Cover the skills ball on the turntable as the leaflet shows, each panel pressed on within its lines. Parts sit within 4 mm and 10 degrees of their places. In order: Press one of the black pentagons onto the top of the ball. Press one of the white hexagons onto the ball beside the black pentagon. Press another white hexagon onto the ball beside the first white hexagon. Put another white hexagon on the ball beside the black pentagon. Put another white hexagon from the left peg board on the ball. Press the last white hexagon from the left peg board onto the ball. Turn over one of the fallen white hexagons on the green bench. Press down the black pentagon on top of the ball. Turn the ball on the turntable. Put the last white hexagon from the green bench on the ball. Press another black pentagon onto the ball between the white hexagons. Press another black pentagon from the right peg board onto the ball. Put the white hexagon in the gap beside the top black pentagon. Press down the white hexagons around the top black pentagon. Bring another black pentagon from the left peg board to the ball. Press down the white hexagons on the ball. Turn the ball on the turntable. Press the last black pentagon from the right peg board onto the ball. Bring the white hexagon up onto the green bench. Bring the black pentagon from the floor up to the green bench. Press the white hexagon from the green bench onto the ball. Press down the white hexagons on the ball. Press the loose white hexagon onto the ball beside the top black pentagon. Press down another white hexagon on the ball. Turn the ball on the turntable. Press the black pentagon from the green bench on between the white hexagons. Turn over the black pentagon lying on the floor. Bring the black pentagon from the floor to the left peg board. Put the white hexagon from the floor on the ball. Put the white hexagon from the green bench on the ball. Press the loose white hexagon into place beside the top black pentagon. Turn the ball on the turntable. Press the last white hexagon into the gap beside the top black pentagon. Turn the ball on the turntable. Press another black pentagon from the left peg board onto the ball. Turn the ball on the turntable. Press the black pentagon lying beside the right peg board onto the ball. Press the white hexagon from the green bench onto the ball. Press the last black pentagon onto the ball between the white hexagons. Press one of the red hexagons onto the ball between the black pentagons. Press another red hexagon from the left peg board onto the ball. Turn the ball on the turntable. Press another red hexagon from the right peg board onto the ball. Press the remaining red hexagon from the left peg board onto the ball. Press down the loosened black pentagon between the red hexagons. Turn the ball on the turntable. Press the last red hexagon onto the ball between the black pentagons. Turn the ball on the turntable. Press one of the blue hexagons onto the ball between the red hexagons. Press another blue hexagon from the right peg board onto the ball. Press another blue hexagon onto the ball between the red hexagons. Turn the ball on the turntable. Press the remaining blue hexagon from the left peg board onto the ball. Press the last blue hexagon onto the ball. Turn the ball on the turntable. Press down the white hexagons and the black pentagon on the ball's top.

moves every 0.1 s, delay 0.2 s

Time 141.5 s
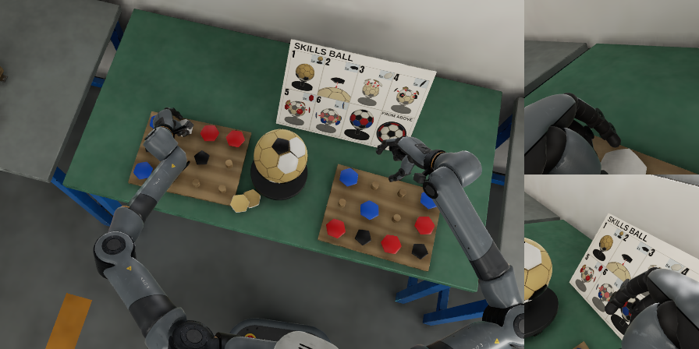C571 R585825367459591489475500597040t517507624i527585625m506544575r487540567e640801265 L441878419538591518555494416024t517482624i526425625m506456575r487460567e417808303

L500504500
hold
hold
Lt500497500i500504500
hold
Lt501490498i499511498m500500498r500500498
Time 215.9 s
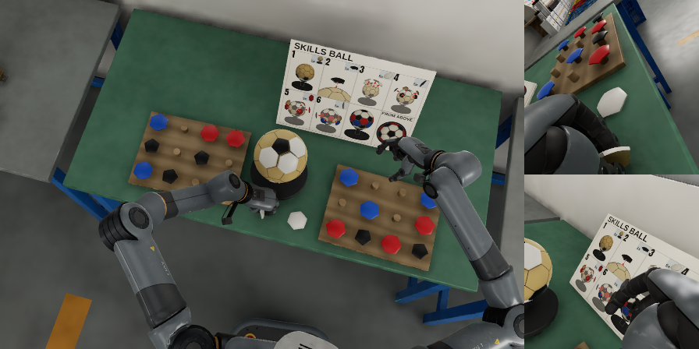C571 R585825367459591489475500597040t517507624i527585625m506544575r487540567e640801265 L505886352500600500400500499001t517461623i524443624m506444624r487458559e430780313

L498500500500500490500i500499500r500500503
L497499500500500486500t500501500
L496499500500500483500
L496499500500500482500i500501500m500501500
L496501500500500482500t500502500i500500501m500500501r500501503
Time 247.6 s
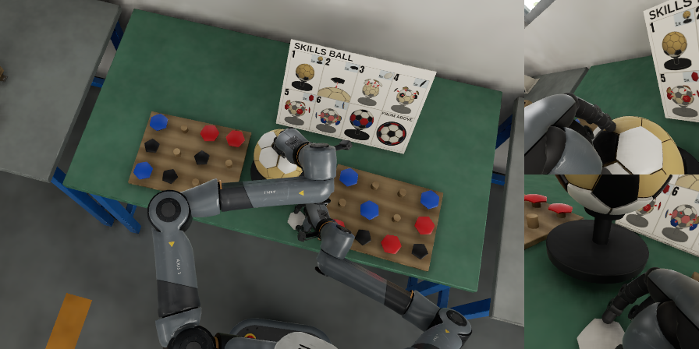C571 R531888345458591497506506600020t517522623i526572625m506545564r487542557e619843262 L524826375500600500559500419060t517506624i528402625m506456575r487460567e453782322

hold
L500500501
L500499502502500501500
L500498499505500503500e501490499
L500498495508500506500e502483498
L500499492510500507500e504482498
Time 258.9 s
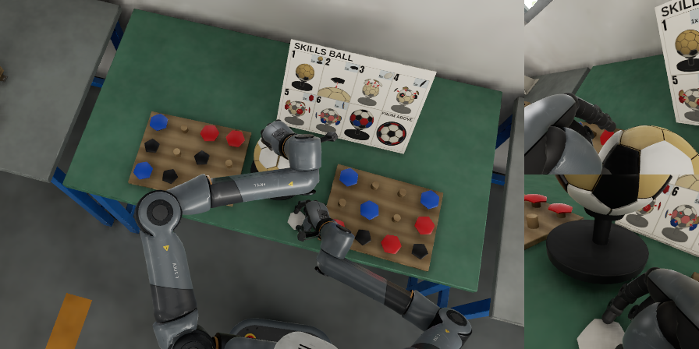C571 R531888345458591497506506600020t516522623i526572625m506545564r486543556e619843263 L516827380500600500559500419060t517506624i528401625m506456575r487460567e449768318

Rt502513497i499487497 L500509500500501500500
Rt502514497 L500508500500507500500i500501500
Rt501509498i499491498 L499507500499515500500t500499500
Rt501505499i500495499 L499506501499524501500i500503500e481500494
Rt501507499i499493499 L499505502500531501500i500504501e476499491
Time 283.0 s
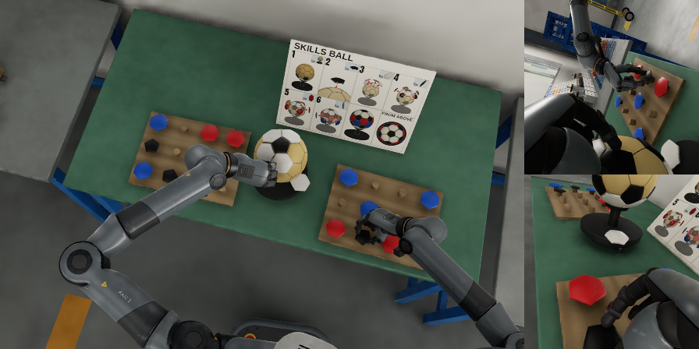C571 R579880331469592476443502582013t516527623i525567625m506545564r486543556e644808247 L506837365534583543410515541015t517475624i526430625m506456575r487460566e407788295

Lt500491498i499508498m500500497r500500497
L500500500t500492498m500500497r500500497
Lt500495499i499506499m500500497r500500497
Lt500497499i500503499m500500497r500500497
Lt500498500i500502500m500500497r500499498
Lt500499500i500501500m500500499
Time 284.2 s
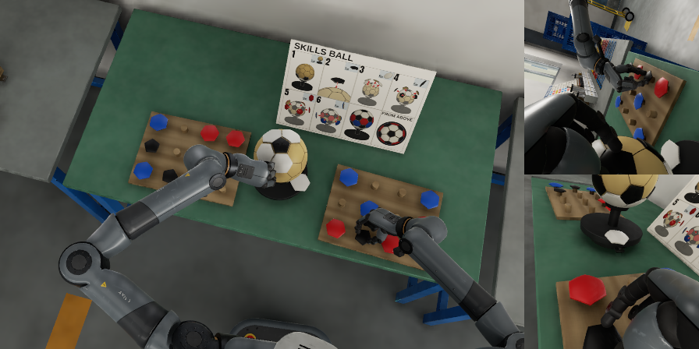C571 R579880331469592476443502582013t516527623i525567625m506545564r486543556e644808247 L506837365534583543410516541011t517472623i525432625m506456570r487459562e407788294

hold
Li500499500m500500501r500500501
hold
Lt500499500i500501500
Lt500497500i500503500m500500499r500500499
Lm500500498r500499498
hold
Lt500501500i500500499m500500501r500500501
Lt500503500i500499500m500500503r500501503
Li500498500m500500504r500501504
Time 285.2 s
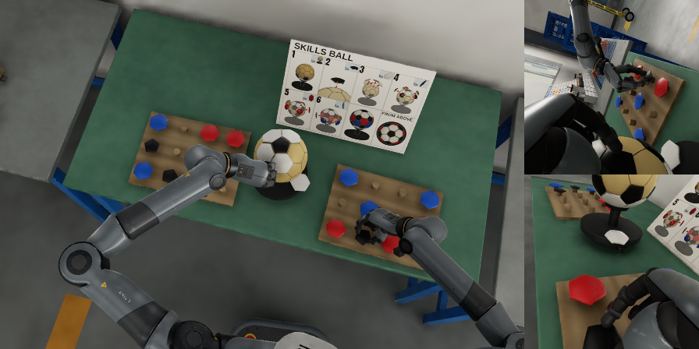C571 R579880331469592476443502582013t516527623i525567625m506545564r486543556e644808247 L506837365534583543410516541011t517472623i525434625m506456571r487459563e407788294

Lt499503501
Lr500500501
Lt500501500
hold
hold
L500500500t500499500
hold
L500500500
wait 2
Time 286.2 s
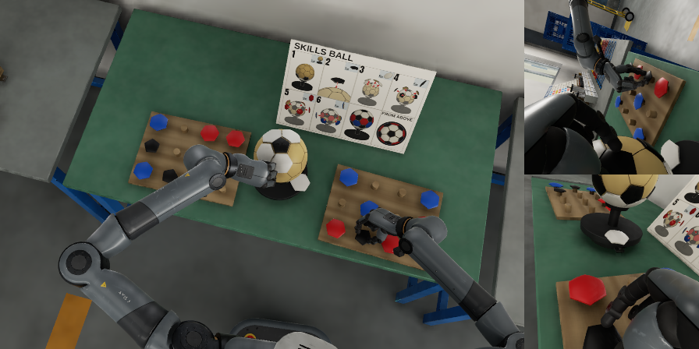C571 R579880331469592476443502582013t516527623i525567625m506545564r486543556e644808247 L506837365534583543410516541014t517475624i525432625m506456575r487460567e407788294

L499499499t500503500i500498500
L499499498
L498498497t500502500
L497498496500501500500
L497499498501504499500
L497500501503507499500
L496501503505510499500
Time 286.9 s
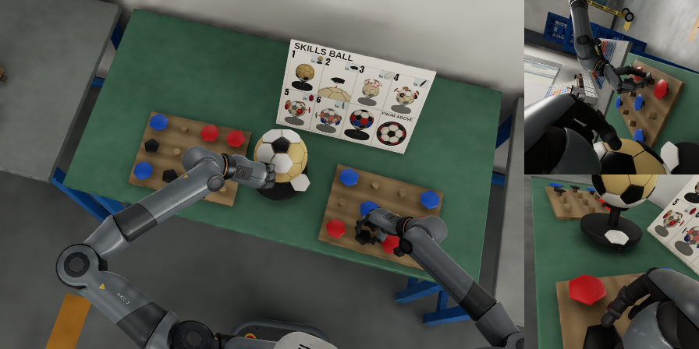C571 R579880331469592476443502582013t516527623i525567625m506545564r486543556e644808247 L505836363534583543410515542018t517477624i526430625m506456575r487460567e406787293

L495502504506512498500
L495502504507514498500
L494502504508515498500
L494502504508516498500
L494502504507516499500
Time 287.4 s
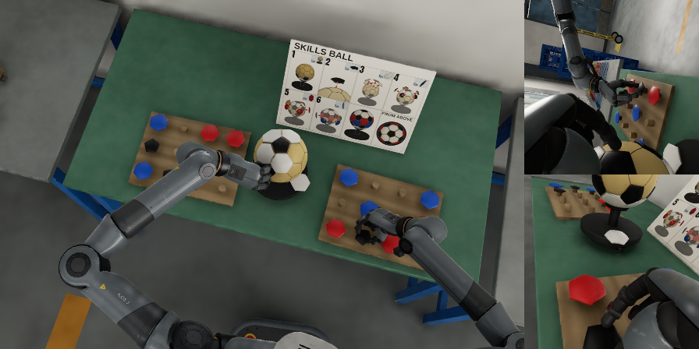C571 R579880331469592476443502582013t516527623i525567625m506545564r486543556e644808247 L503836365546578543421513560018t517477624i526430625m506456575r487460567e407792294

L494502505507515499500e507507508
L495502505508515498500e507506508
L495502505508516498500e509507510
L494502504507516498500
L495501505507514499500
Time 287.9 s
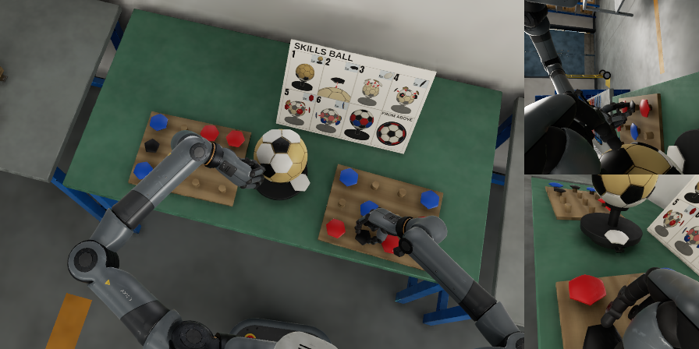C571 R579880331469592476443502582013t516527623i525567625m506545564r486543556e644808247 L500837367561569539443505582018t517477624i526430625m506456575r487460567e410797297

L496502505506512499500
L498501503504508499500
hold
L500500500
hold
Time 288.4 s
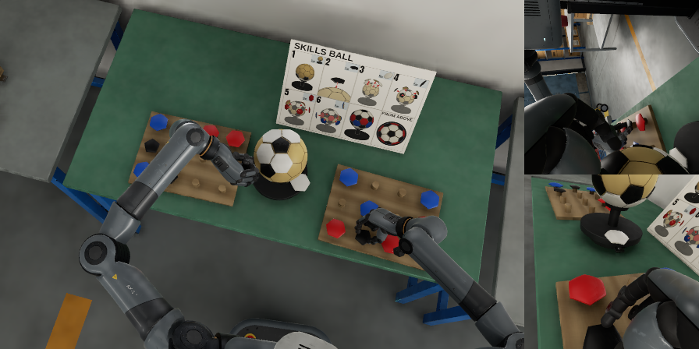C571 R579880331469592476443502582013t516527623i525567625m506545564r486543556e644808247 L498838368572562530464496593018t517477624i526430625m506456575r487460567e414800302

hold
L503501500500500501500
L505502501
L506501501500500501500
L505500501499500502500
L503499501499500503500
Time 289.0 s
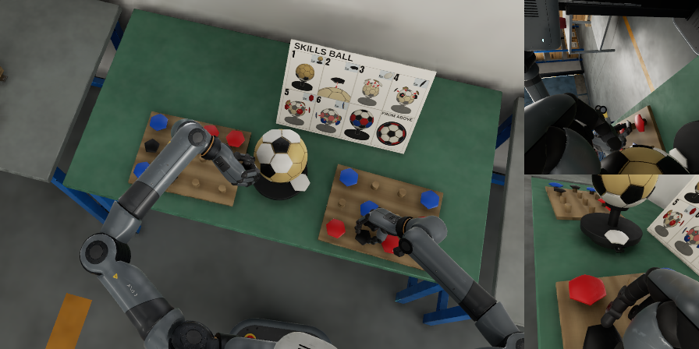C571 R579880331469592476443502582013t516527623i525567625m506545564r486543556e644808247 L499838368572563530465495593018t517477624i526430625m506456575r487460567e414800302

L502498501499500503500
L502498501499500502500
L502499501499500502500
hold
L501500501
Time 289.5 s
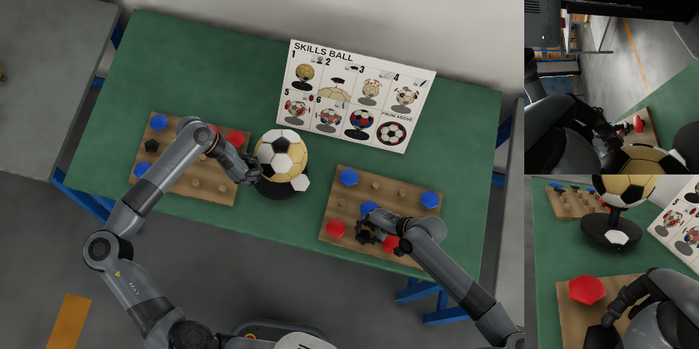C571 R579880331469592476443502582013t516527623i525567625m506545564r486543556e644808247 L500837369569566529465495593018t517477624i526430625m506456575r487460567e416799304

Lt499501500
hold
Lt498501500
L501500500500501501500
L502499501
L502499501500500501500
hold
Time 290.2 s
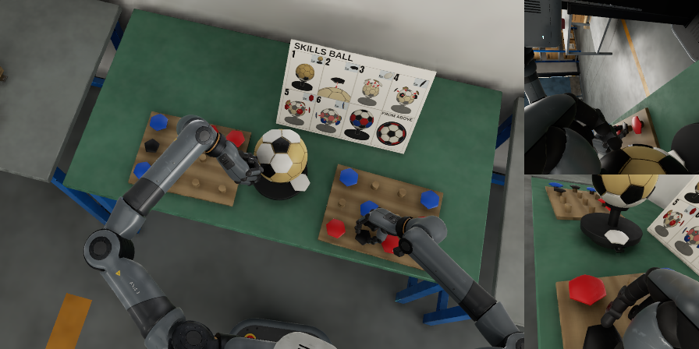C571 R579880331469592476443502582013t516527623i525567625m506545564r486543556e644808247 L500837369567568529466495594018t517477623i526430625m506456575r487460567e416799304

hold
R500500500 L499501500500500498500t498502500
R500498500 L497502499501500496500
R500496500 L494501498501500496500
R500494500t502509498i499491497 L492498497501500498500
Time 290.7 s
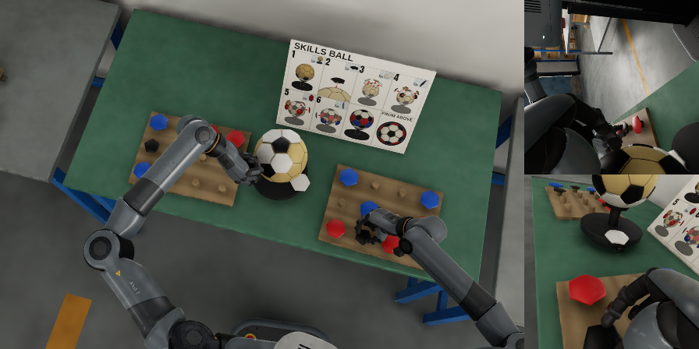C571 R579880331469592476443502582013t515527623i525567625m506545564r486543556e644808247 L500837369568567529465495594018t516478623i526430625m506456575r487460567e416799304

R500493500t502507499i499493498 L491496497t501500500
R499492499 L490497497t501499500e495493496
R499490500501499500500 L487497497498498500500
R498488501502498500500 L484495498495495500500
R496485501504496500500 L481496499492491500500
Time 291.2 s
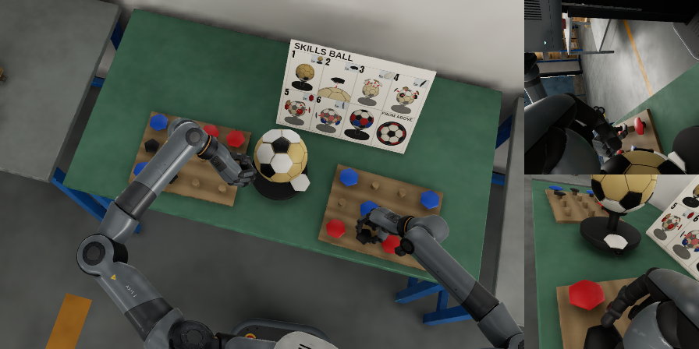C571 R579876331469592476443502582013t515527623i525567625m506545564r486543556e645806246 L495836367570565530464495593019t516479623i526430625m506456575r487460567e413798301

R495482501505494500500 L480498499490488500500
R494481502506493499500 L479499500489486501500t501496499i500504499m500500499r500500499
R493481503508492499500 L479500501488485501500t500499500i500501500m500499500r500499500
R491481504509491499500 L478501502488484501500t501496499i500504499m500500499r500500499
R490480505509490499500 L478503503488484501500t501492499i500507499m500500497r500500497
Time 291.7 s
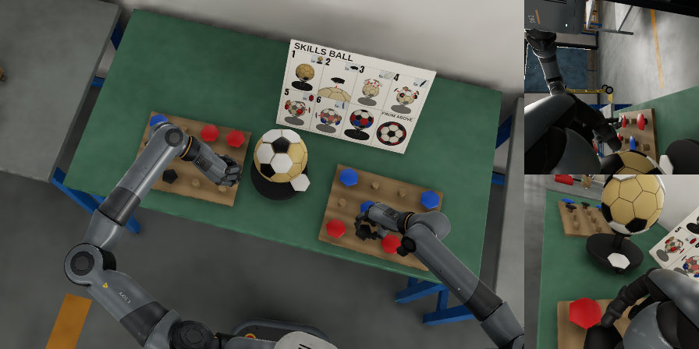C571 R576867332473595482435495576013t515527623i525567625m506545564r486543556e645803246 L484835367563571532446510583016t517476623i525432624m506456575r487460566e408795295

R489480506509490499500 L478504504488485501500t500501501i500499501m500500501r500501500
R488480506509490500500 L477505505488485501500m500500501r500500501e494492493
R487479507509489500500 L477506505487485501500
R486480508509490499500 L477506506488485501500t500502500i500498500
R485480508509490499500 L476508506488485501500
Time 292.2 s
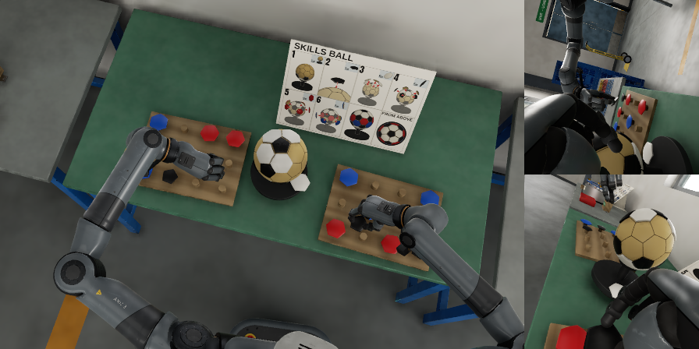C571 R570856336476597495422484560013t515527623i525567625m506545564r486543556e645802248 L472837369552580531424526559015t517476624i525432625m506456575r487460566e404792290

R484480508510490499500 L476508506488484501500
R485481509510490499500 L476509506488484501500
R484481510509490499500 L476509506488485501500
R484482510509490499500 L477510507488485501500
R484483510510490499500 L478511508488485501500
